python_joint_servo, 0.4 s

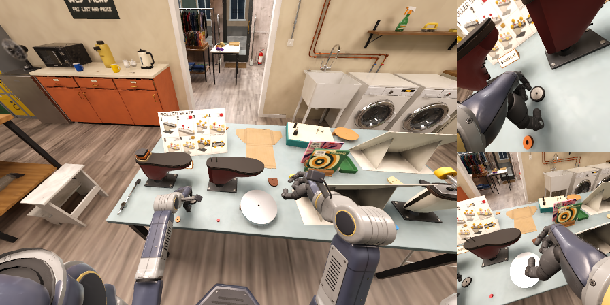R joints -6 7 13 139 13 -93 45, 422 -158 305, 34 57 -75, 86 -51 1, 17, tips 17 24 107, 17 70 107, 6 43 75, -10 40 66, -22 39 60. L joints 34 1 -28 95 4 -58 5, 480 225 39, 3 -11 -99, -98 -18 -1, 30, tips 16 -16 107, 16 -78 107, 6 -43 74, -10 -40 66, -21 -39 60. Torso joints 691. Base. Camera 115 7 737, 72 6 -69, 8 -100 0
right.servo_j([-0.113, 0.117, 0.222, 2.427, 0.218, -1.628, 0.781])
right.gripper.move(0.017)
right.move_thumb(0.017, 0.024, 0.107)
right.move_index(0.017, 0.070, 0.107)
right.move_middle(0.006, 0.043, 0.075)
right.move_ring(-0.010, 0.040, 0.066)
right.move_little(-0.022, 0.039, 0.060)
left.servo_j([0.600, 0.015, -0.487, 1.664, 0.069, -1.015, 0.089])
left.gripper.move(0.030)
left.move_thumb(0.016, -0.016, 0.107)
left.move_index(0.016, -0.078, 0.107)
left.move_middle(0.006, -0.043, 0.074)
left.move_ring(-0.010, -0.040, 0.066)
left.move_little(-0.021, -0.039, 0.060)
torso.move(0.691)
base.move(0.000, 0.000, 0.000)

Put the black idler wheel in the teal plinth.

right.move_index(0.016, 0.070, 0.108)
right.move_ring(-0.010, 0.040, 0.067)
right.move_little(-0.021, 0.039, 0.060)
left.servo_j([0.616, 0.002, -0.459, 1.626, 0.148, -0.929, 0.252])
left.move_index(0.016, -0.079, 0.107)
left.move_middle(0.006, -0.044, 0.074)
